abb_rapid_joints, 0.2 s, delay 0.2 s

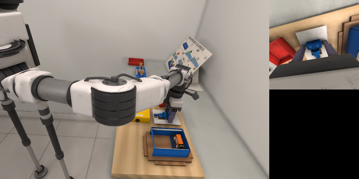R joints 8 100 -101 85 101 -80 54, 722 320 57, 0 0 -100, 35 -93 0, 64. Torso joints 649. Base. Camera 709 -252 546, -24 80 -56, 93 34 9
MoveAbsJ [8.0,100.0,-100.9,85.0,101.1,-80.3,54.3], vmax, fine, tool0;
g_MoveTo 63.5;
Set_torso [648.9];
Set_base [0.0,0.0,0.0];

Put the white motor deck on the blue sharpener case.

g_MoveTo 23.6;
Set_base [0.0,-0.3,0.0];
